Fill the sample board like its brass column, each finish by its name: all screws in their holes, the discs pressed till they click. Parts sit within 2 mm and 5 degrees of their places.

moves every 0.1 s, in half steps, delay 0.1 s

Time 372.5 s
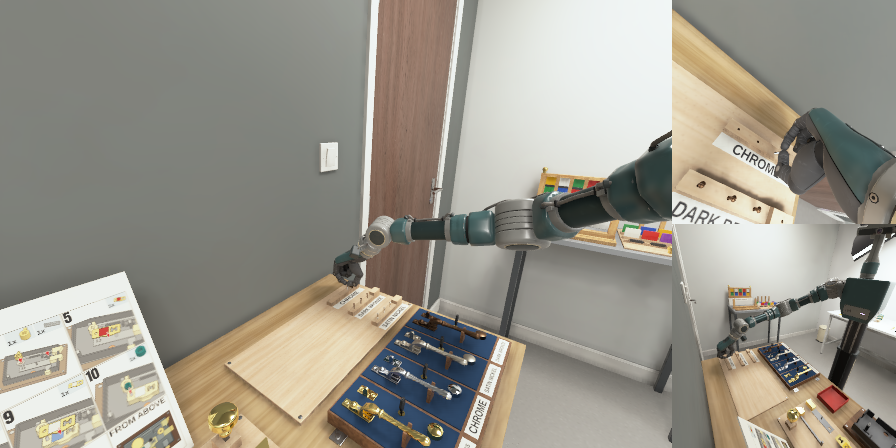C518 R509616458503600504421499561000t517536606i519552608m506543569r490541561l479540555e596548399

hold
hold
R502482496
R502466493500502500500
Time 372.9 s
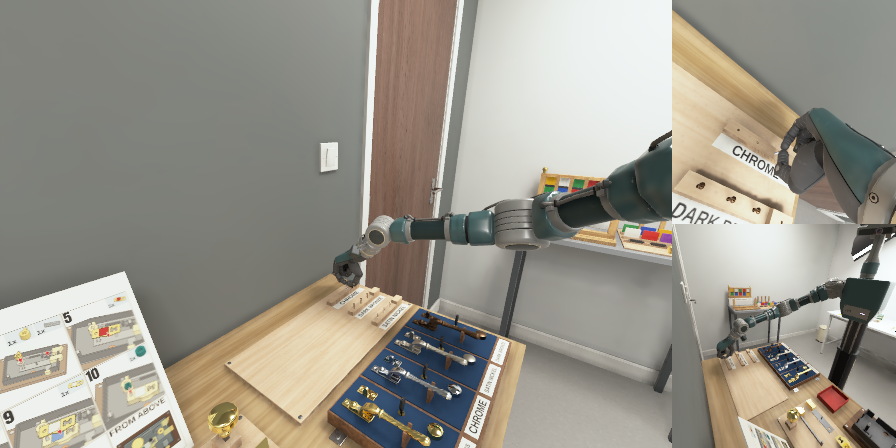C518 R509615458502600504421499561000t518536606i519552608m506543569r490541561l479540555e596548399

R505450483500504500500
R506442467500508500500e531480516
R509448438500514500500
R513464412500520500500
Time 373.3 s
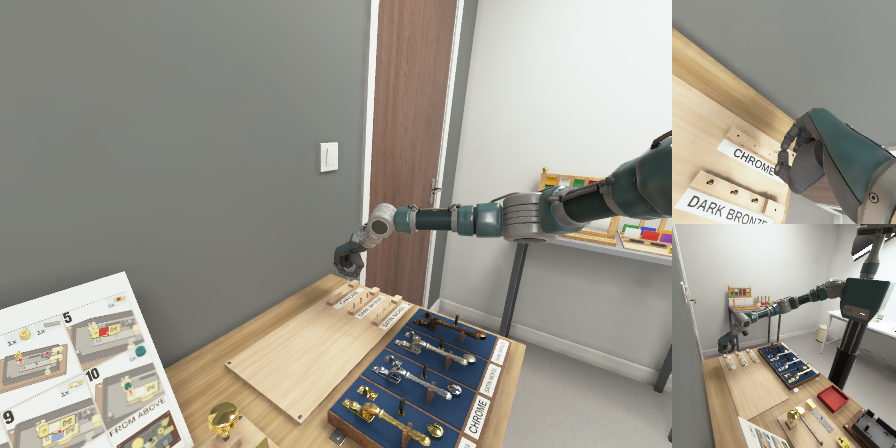C518 R510604452503600504424499565000t518536606i519552608m506543568r490541561l479540555e603544402

R515482395499524498500
R517492391499528498500
R517500388499528498500
R516500386500528500500
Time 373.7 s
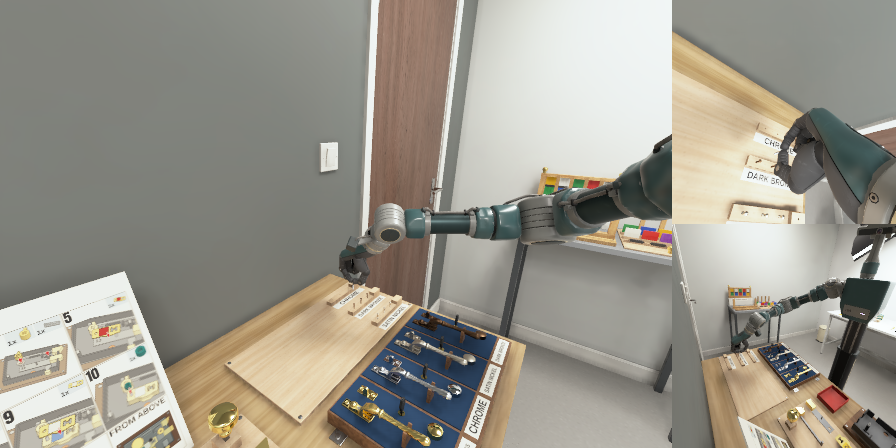C518 R513602430503600504438499579000t518536606i519552608m506543568r490541561l479540555e610548400

R516500386500526500500
R516502386499526498500
R514502388499528498500e478532479
R514502388499528498500
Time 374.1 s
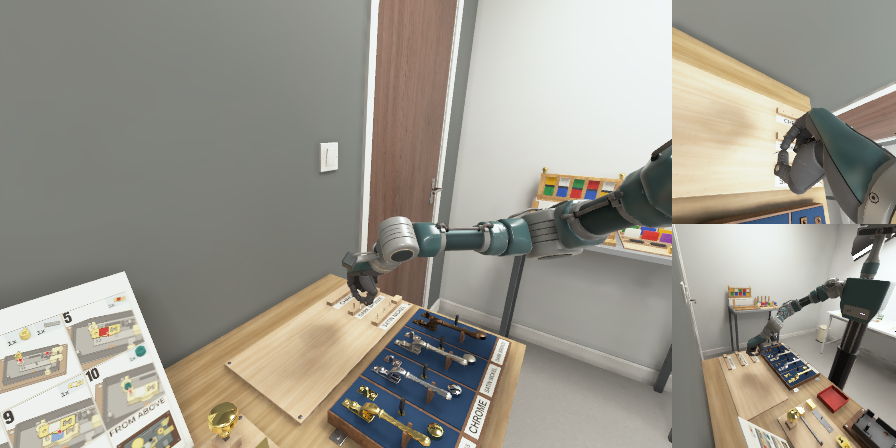C518 R516602407504600503455499589000t518536606i519552608m506543568r490541561l479540555e609554396

R514500388499526498500
R515502389499526498500
R513504399500524497500
R511508416500520497500
